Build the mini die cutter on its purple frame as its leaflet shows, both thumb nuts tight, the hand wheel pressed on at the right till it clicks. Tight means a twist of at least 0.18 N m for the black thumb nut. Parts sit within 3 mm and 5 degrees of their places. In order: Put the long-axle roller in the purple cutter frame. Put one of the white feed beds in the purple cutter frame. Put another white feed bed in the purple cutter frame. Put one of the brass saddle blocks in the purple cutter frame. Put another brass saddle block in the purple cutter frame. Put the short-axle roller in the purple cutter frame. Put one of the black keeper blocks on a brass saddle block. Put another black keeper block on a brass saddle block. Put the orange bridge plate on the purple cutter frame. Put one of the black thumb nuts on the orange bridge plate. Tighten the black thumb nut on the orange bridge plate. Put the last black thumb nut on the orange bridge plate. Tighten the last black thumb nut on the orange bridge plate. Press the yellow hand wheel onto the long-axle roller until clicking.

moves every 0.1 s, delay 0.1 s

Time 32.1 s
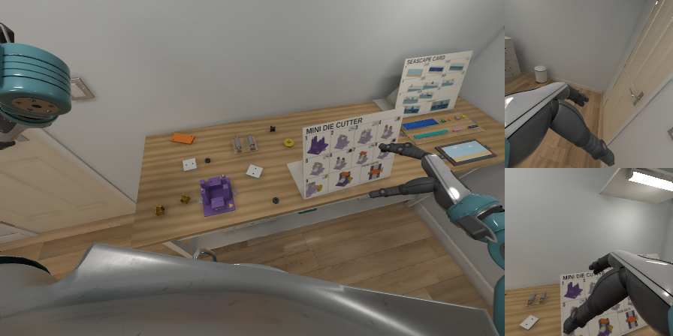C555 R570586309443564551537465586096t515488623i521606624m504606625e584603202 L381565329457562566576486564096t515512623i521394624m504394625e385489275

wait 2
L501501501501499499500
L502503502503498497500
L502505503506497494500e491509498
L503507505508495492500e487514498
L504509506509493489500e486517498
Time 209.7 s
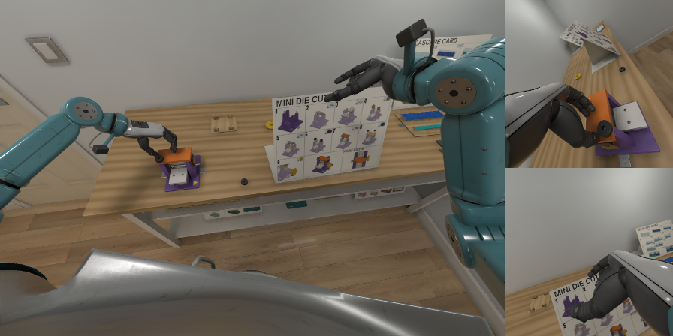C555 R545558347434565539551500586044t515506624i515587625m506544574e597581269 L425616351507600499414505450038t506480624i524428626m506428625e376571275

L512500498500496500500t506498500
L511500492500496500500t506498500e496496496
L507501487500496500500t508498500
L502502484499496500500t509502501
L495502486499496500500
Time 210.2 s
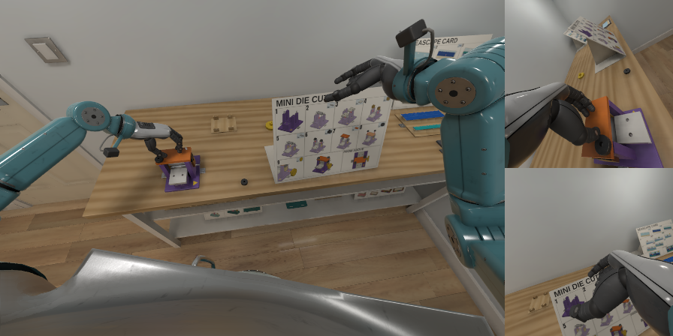C555 R545559347434564539551500586044t515506624i515587625m506544574e597581268 L430616350506600501418506444031t512473623i524428626m506428625e375571274

L488502490500496500500t504508502
L485502496500496500500t501509501
L484501502500496500500t497511501
L485501508500496500500t494510501
L489501513500496500500
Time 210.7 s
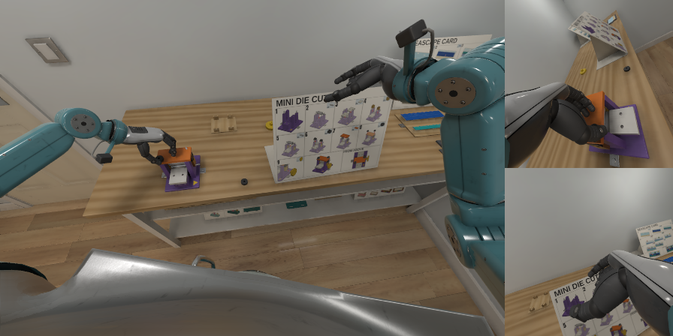C555 R545559347434564539551500586044t515506624i515587625m506544574e597581269 L425616347507600501422506437037t524480624i524428626m506428625e371567269

L497500516501496500500t492501500
L503500515501496500500t491496500
L509500511500496500500t492491499
L513500506500496500500t495488499
L514499500501496500500t500487499
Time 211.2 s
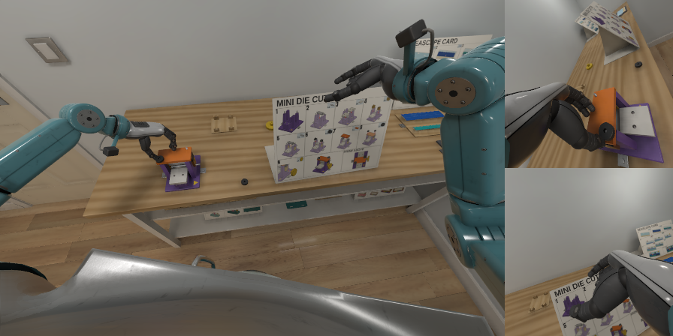C555 R545559347434565539551500586044t515506624i515587625m506544574e597581269 L425617353506600501427505431046t510488625i524428626m506428625e374570272

L514499494501496500500t505485499
L511499490500496499500t510482499
L508499486500496499500t514480499
L503499486500495498500t520480500
L498499485499495498500t523482500
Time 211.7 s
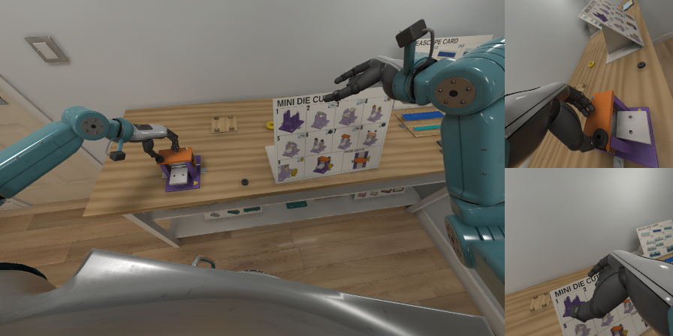C555 R545559347434565539551500586044t515506624i515587625m506544574e597581268 L427616350505600503432506427035t499477622i524428626m506428625e373569270

L491501486499495499500t523492501
L488501487499496499500t524499501
L492500488498497499500t524507503
L497501488t521512503
Lt523513503
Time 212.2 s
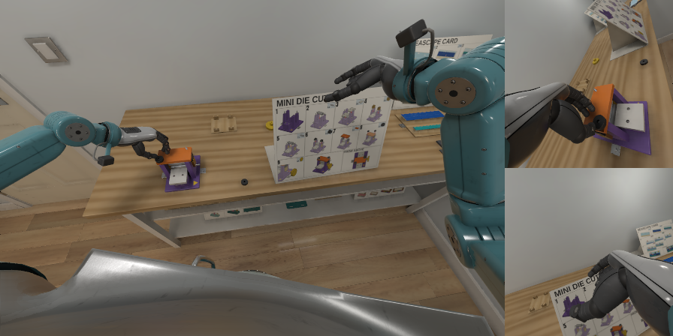C555 R545559347434565539551500586044t515506624i515587625m506544574e597581268 L420615347506600503437506423023t511466621i524428626m506428625e368562265

L503506495t518511501
Lt507510501
Lt490505502
Lt487502501
Lt487499501
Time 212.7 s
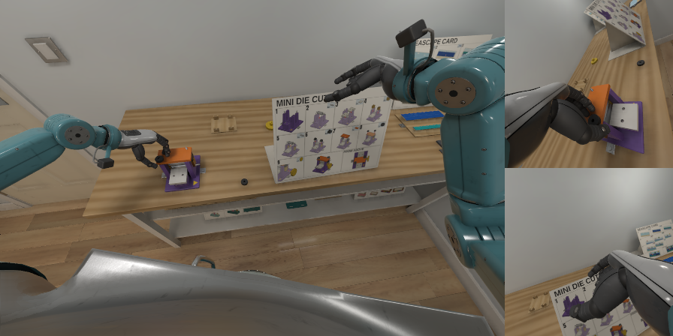C555 R545559347434565539551500586044t515506624i515587625m506544574e597581269 L421617345506600502437506423037t529479624i524428626m506428625e367561264

L502500503t493499500
L506499507
L505499510500498500500
L499499513500495500500
L497499514501493500500t499496499
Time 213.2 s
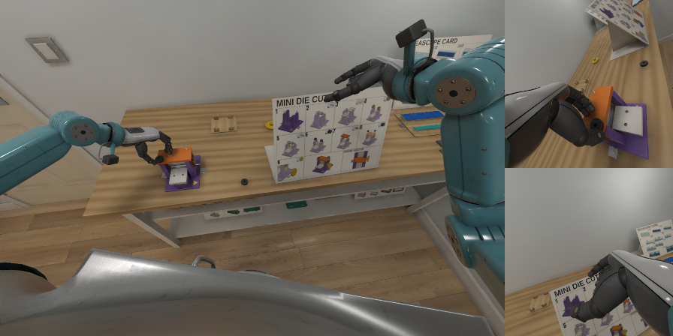C555 R545559347434565539551500586044t515506624i515587625m506544574e597581269 L422616348506600502438505422040t516483625i524428626m506428625e369564266

L499499516501492500500t498493499
L505500514500492500500t499490499
L510500510500492500500t501488499
L513500505501492500500t504488499
L513499499501492500500
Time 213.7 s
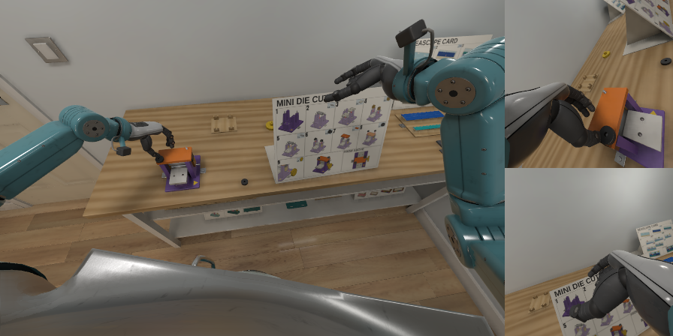C555 R545559347434565539551500586044t515506624i515587625m506544574e597581269 L424616354505600503450505414036t510478624i524428626m506428625e372569270

L511500493500492499500t506496500
L505500489500492500500t504501500
L500501488500492500500t503504501
L494501488500492500500t501506501
L490501490500492500500t499508501
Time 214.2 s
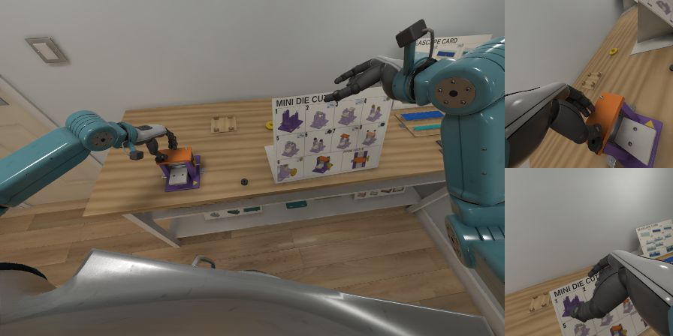C555 R545559347434564539551500586044t515506624i515587625m506544574e597581269 L427616350506600504463506407027t519470623i524428626m506428625e372570268

L485501494500493500500t497510502
L483501500500493500500t494511501
L482501506500492501500t491510501
L484501511500492501500t490505500
L490500515500493500500t489498500
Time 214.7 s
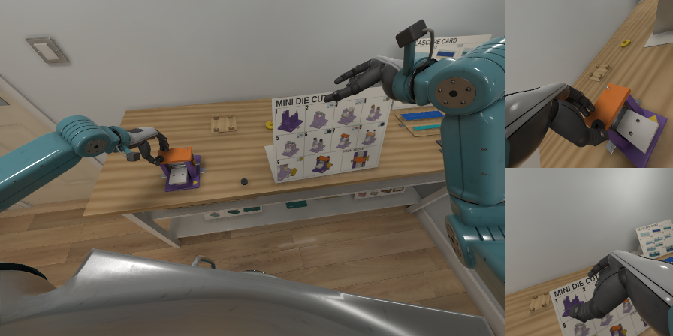C555 R545559347434564539551500586044t515506624i515587625m506544574e597581269 L421616349505600505476506403042t522485625i524428626m506428625e369568264

L498500516500493500500t492494499
L504499514501492501500t496491499
L509499509501492500500t500492499
L512499504500493500500t504492500
L514500499500493500500t507493500
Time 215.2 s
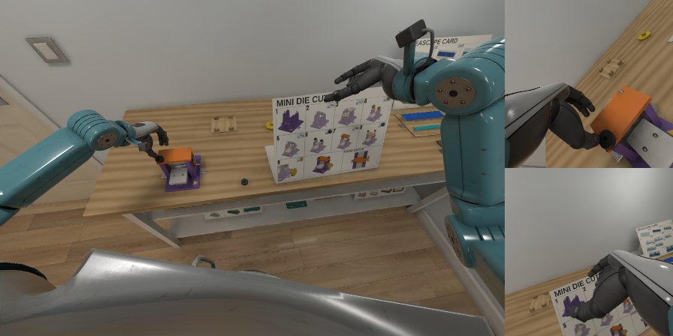C555 R545559347434565539551500586044t515506624i515587625m506544574e597581269 L421616355504600506491506401038t506481623i524428626m506428625e374574268

L513500493500492500500t509497501
L508500487500492500500t510502501
L502501484500492500500t508506502
L496502483500492500500t505510502e494496490
L490501481499492500500t500512502e490492487
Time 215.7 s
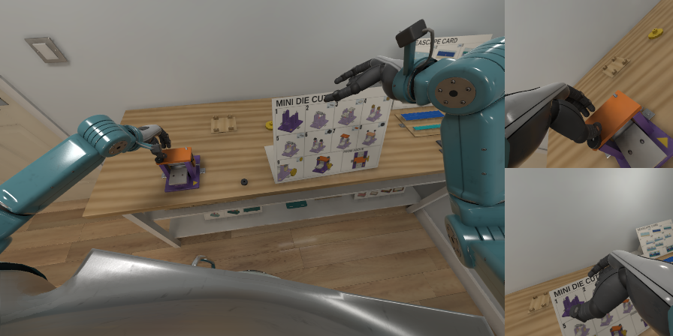C555 R545559347434564539551500586044t515506624i515587625m506544574e597581268 L424616350504600507505507400027t520470623i524428626m506428625e377578267

L489501484499494500500t496512502
L493502490t493510501
L499501495t495502500
Lt497498500
L500500500
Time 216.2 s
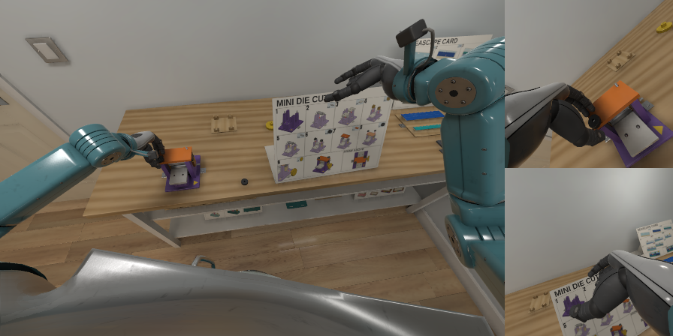C555 R545559347434565539551500586044t515506624i515587625m506544574e597581269 L421616345503600507512506401039t516482625i524428626m506428625e373575263

Lt500497500
hold
Lt500493500i500507500m500505500
hold
Lt500494500i500507500m500505500
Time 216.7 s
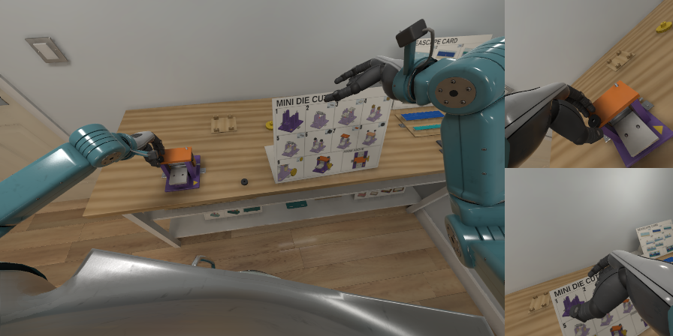C555 R545559347434565539551500586044t515506624i515587625m506544574e597581269 L421616345503600506512506401031t515476625i524431626m506430625e373575263

Lt500494500i500507500m500505500
Lt500494500i500507500m500505500
Lt500499499i500507499m500505500
Li500502499m500505500
Lt500489497i499506498m500503499
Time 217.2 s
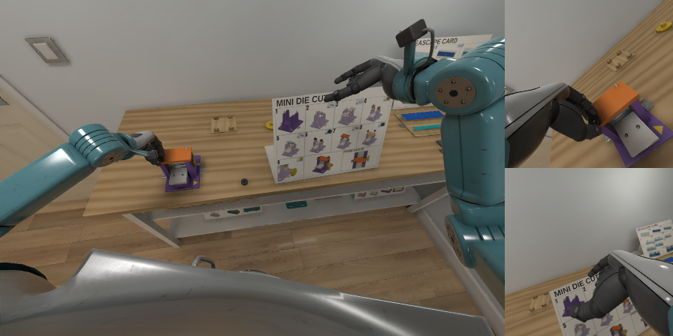C555 R545559347434565539551500586044t515506624i515587625m506544574e597581269 L421616345503600506512506401020t515473625i525438626m506437626e373575263

Lt502476493i498511496m500507496
Lt503465487i497517494m499512493
Lt504465485i496519493m499514493
hold
Lt503467486
hold
Lt503470487i497518493m500512494
L499500501500504500500t502474491i498516495m500510496
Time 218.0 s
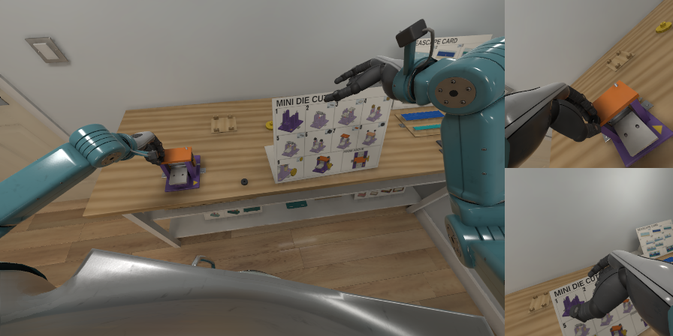C555 R545559347434564539551500586044t515506624i515587625m506544574e597581269 L421616345503600506512506401017t515469625i524438626m505438625e373575263

L499500501500510500500t503471489i497517494m500511495
L499499501500514500500t503468487i497518493m500513494
L499500501500516500500t503466486i496519493
L499500501500516500500
L500500501500516500500
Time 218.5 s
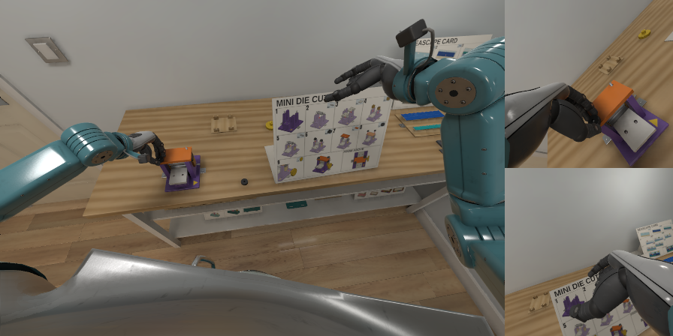C555 R545559347434564539551500586044t515506624i515587625m506544574e597581269 L421616345504600505494506400016t515470625i525439626m505439625e370570262

L500500501500517500500i496519492
L499500501500517500500
L499500501500516500500
L500500501500516500500
L500500501500513500500
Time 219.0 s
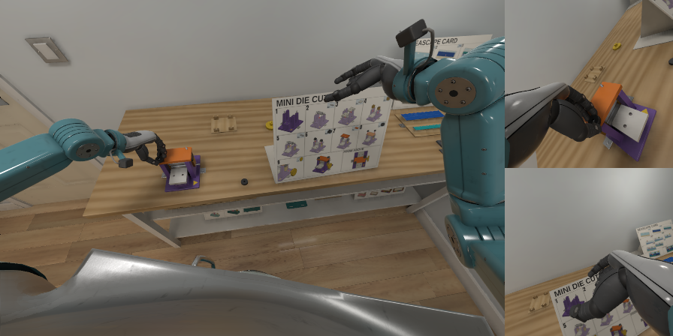C555 R545559347434564539551500586044t515506624i515587625m506544574e597581269 L421616345505600504465505406016t516470625i524438626m505439625e366561263

hold
hold
L500500500500501500500
hold
hold
